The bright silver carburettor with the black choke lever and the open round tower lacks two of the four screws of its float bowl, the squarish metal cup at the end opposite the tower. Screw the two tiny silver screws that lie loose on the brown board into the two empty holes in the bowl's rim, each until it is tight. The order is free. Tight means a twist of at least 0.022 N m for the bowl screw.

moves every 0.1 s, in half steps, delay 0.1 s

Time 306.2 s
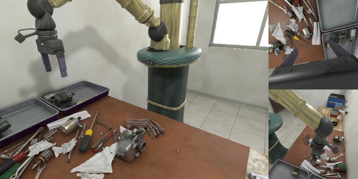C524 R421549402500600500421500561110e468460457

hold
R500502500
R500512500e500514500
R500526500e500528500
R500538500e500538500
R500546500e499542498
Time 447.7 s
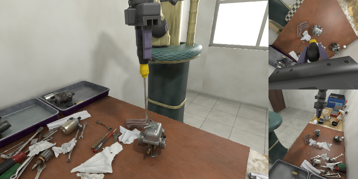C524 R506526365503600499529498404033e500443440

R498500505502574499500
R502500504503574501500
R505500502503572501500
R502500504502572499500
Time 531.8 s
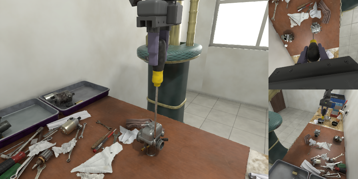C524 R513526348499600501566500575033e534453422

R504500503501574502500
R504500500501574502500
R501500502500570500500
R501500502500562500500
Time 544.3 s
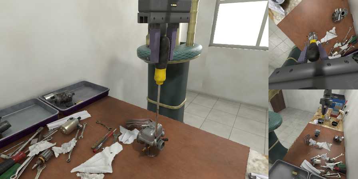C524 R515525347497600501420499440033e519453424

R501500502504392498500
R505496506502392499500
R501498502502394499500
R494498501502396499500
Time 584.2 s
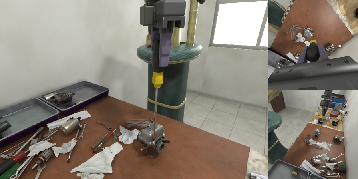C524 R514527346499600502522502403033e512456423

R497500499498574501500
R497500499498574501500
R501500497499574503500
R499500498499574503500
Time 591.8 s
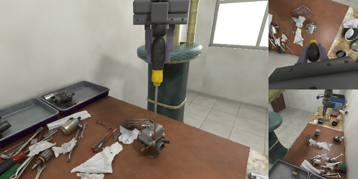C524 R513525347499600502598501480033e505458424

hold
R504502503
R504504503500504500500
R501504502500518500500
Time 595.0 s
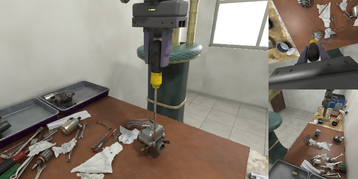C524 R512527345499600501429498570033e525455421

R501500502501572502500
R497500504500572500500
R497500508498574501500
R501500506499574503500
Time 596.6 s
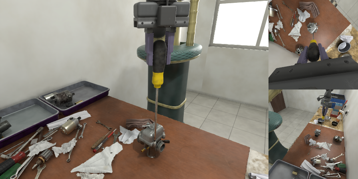C524 R513527347499600502599501513033e538456420

R497500504500522500500
R501500502501506502500
hold
hold
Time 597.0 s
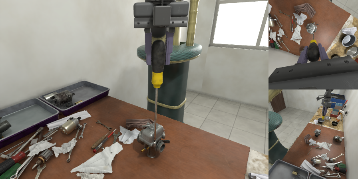C524 R513527347499600501600501497033e539456420

R502494504501476502500
R496488500502450499500
R497490499502424499500
R499496498502404499500
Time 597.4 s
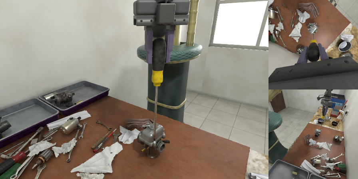C524 R513525347499600502597501522033e538456420

R501496497502394499500
R496496497501394497500
R495498498501394497500
R501500497502394499500
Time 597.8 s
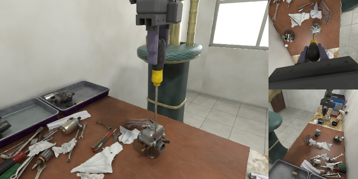C524 R512525346498600502552499585033e534455421

R503498496502394499500
R501498493504394498500
R499498494504392498500
R498500501501392497500
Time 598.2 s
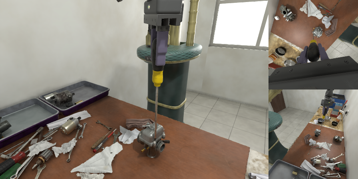C524 R512525345498600503474497597033e529455420

R502498499501392497500
R505498497502394499500
R505500497502394499500
R506498499502392499500
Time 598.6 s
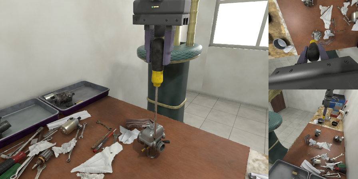C524 R513526345498600502412497547033e524455421

R506498499502392499500
R506498499502394499500
R505500502502394499500
R504498505502394499500
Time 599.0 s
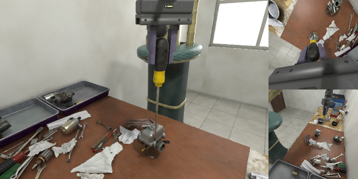C524 R514525344497600501405498468033e521455421

R503498501504394498500
R501498502504394498500
R500500504501392497500
R498498505501392497500
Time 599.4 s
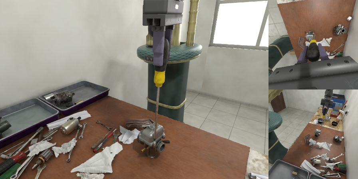C524 R515526345498600502458501409033e517456422

R503498505502394499500
R502498504502392499500
R500498504502392499500
R498498505502394499500
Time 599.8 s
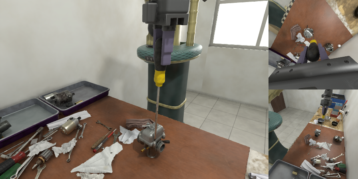C524 R515525346498600501538502407033e512456423

R498500505502394499500
R500500504502398499500
R495498503501416497500
R492498502501440497500
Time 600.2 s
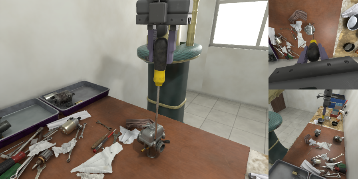C524 R515526347498600501588502453033e507457423

R499498498502468499500
hold
R502500499
hold
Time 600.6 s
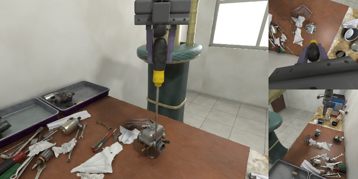C524 R514526346499600502598502481033e505459423

R501498506498500501500
R499498503
R496498502500500500500
R494502501
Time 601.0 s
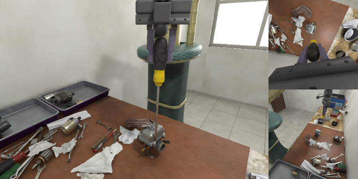C524 R514525347498600501598502481033e506458424

R495506503500508500500
R498506501500524500500
R502504499500542500500
R505502502498558501500
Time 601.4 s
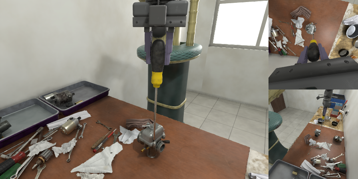C524 R513527347499600502595502468033e505458424

R504500500498570501500
R507502497499574503500
R507502497499572503500
R501500497498574501500
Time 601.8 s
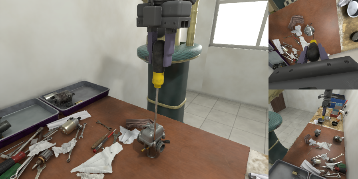C524 R514527346498600502566502425033e508457423

R502500499498574501500
R501500497498566501500
R500500500498546501500
R498500496500530500500
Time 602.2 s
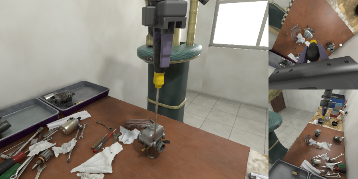C524 R515527346498600501521502402033e512456423

R498500496500526500500
R500500500498524501500
R500500500498524501500
R497500499500524500500
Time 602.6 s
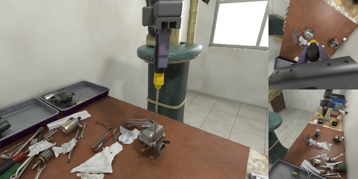C524 R515527346498600501501501400033e513456423

R498500496500528500500
R499500498498546501500
R504500503497566504500
R499500498499572503500
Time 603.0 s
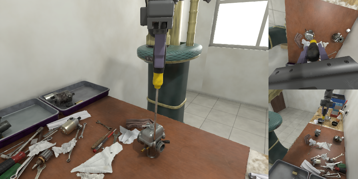C524 R514527346499600501477501403033e514456422

R499500494501574502500
R499500494501566502500
R502500499499546503500
R499500503498530501500
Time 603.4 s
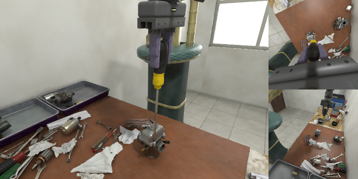C524 R514527345498600502428500431033e518456421

R499500503498524501500
R497500499500524500500
R497500499500524500500
R499500503498524501500
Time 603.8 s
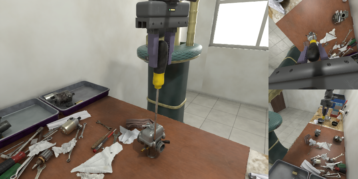C524 R514527345498600502416499446033e519456421

R496500502498530501500
R496500502498548501500
R497500495501564502500
R500500500499572503500
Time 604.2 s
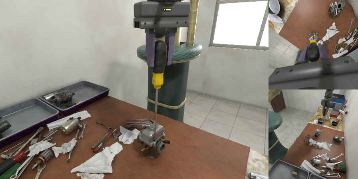C524 R513527345498600501403499475033e520455422

R499500498499574503500
R495500503498572501500
R496500502498572501500
R498500501499574503500
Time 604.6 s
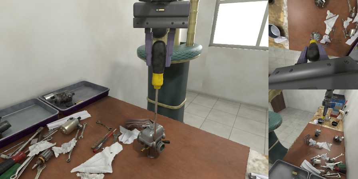C524 R513527345498600502405498530033e523456421

R501500502499574503500
R497500504498574501500
R495500504498574501500
R495500504498574501500
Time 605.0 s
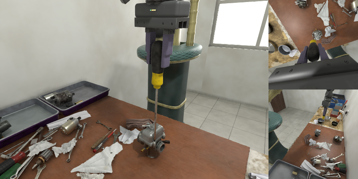C524 R512527345498600502436497577033e526455421

R502500504499572503500
R502500504499572503500
R498500501501574502500
R495500503500574500500
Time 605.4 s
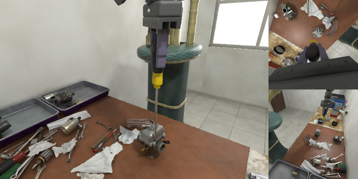C524 R512527346498600502486498599033e529455421

R502500504499574503500
R500500504499574503500
R502500504499572503500
R502500504499574503500
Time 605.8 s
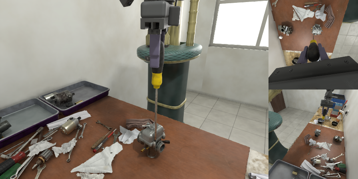C524 R512527346499600502542498591033e532455420

R504500505499574503500
R498500501500574500500
R496500502500574500500
R502500504499574503500
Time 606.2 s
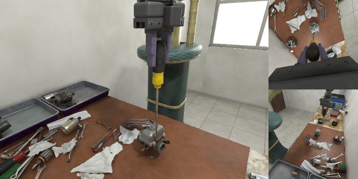C524 R513527347499600502584499555033e536456420

R502500504499572503500
R504500503499564503500
R500500500501552502500
R500500500501530502500
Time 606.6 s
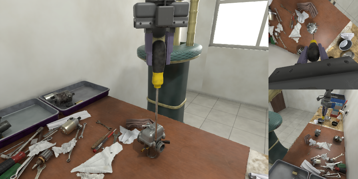C524 R513527347500600501600500506033e539456420

R500500500
hold
hold
R500494500501476502500
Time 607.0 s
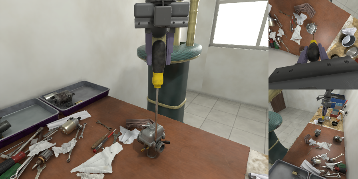C524 R513527347500600501600501498033e539457420

R500488500501448502500
R496490497502418499500
R499494498502396499500
R499498498502388499500
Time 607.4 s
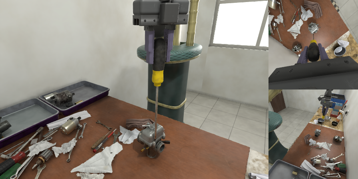C524 R513526347498600502590500544033e537456420

R497498499501386497500
R495498494503386496500
R498498492504386498500
R503500496502386499500
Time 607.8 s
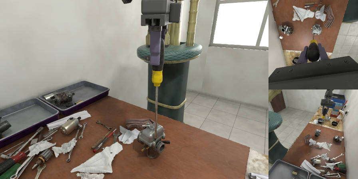C524 R512525346498600503524498597033e532455420

R500498500501388497500
R497496499501386497500
R503500496502386499500
R505500497502386499500
